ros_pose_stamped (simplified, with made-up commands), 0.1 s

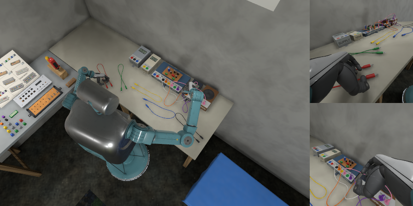R 521 -347 264, -1 50 -87, 100 1 0, 10, tips 18 29 107, 18 65 108, 7 44 74. L 417 342 26, -23 -44 -87, -88 47 0, 9, tips 17 -30 106, 18 -64 108, 6 -43 74. Base. Camera -206 -509 1527, 38 22 -90, 44 -90 -3
right_pose: {position: {x: 0.5206, y: -0.3471, z: 0.2640}, orientation: {x: -0.679, y: -0.688, z: -0.181, w: 0.183}}
right_gripper: {position: 0.0096}
right_thumb: {thumb_x: 0.0175, thumb_y: 0.0294, thumb_z: 0.1070}
right_index: {index_x: 0.0175, index_y: 0.0645, index_z: 0.1077}
right_middle: {middle_x: 0.0067, middle_y: 0.0436, middle_z: 0.0737}
left_pose: {position: {x: 0.4170, y: 0.3425, z: 0.0259}, orientation: {x: 0.496, y: -0.830, z: 0.132, w: 0.219}}
left_gripper: {position: 0.0091}
left_thumb: {thumb_x: 0.0174, thumb_y: -0.0296, thumb_z: 0.1060}
left_index: {index_x: 0.0176, index_y: -0.0642, index_z: 0.1075}
left_middle: {middle_x: 0.0064, middle_y: -0.0432, middle_z: 0.0737}
base: {forward: 0.0000, left: 0.0000, turn_left: 0.000}

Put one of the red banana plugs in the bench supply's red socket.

right_pose: {position: {x: 0.5206, y: -0.3470, z: 0.2639}, orientation: {x: -0.679, y: -0.688, z: -0.180, w: 0.183}}
right_gripper: {position: 0.0099}
right_thumb: {thumb_x: 0.0175, thumb_y: 0.0296, thumb_z: 0.1069}
right_index: {index_x: 0.0174, index_y: 0.0649, index_z: 0.1076}
right_middle: {middle_x: 0.0066, middle_y: 0.0436, middle_z: 0.0738}
left_pose: {position: {x: 0.4151, y: 0.3393, z: 0.0234}, orientation: {x: 0.496, y: -0.829, z: 0.134, w: 0.221}}
left_gripper: {position: 0.0093}
left_thumb: {thumb_x: 0.0174, thumb_y: -0.0294, thumb_z: 0.1060}
left_index: {index_x: 0.0175, index_y: -0.0639, index_z: 0.1075}
left_middle: {middle_x: 0.0063, middle_y: -0.0433, middle_z: 0.0739}
base: {forward: -0.0001, left: -0.0001, turn_left: 0.000}
